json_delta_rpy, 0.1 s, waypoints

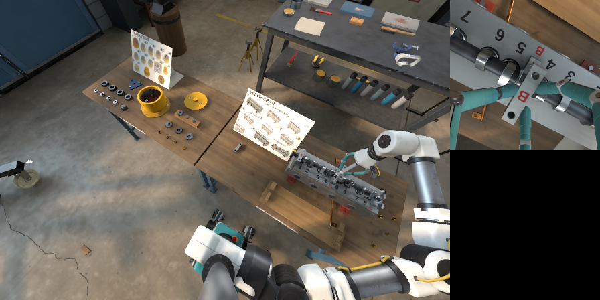R 597 -362 219, -1 -1 -100, 11 99 -1, 25, tips 0 -16 201, 17 10 199, -17 10 199. Base. Camera 96 19 1009, 39 21 -90, 46 -89 -1

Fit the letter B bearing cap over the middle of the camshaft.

{"arm": {"position": {"x": -0.4, "y": 0.3, "z": -13.2}, "rotation": {"roll": 0.4, "pitch": -0.5, "yaw": 0.2}, "grip": 0.06, "thumb": {"thumb_x": 0.0, "thumb_y": 12.2, "thumb_z": -3.7}, "index": {"index_x": -2.9, "index_y": -9.0, "index_z": -1.9}, "middle": {"middle_x": 3.0, "middle_y": -9.0, "middle_z": -1.9}}, "base": {"forward": 0.0, "left": -0.4, "turn_left": 0.0}}
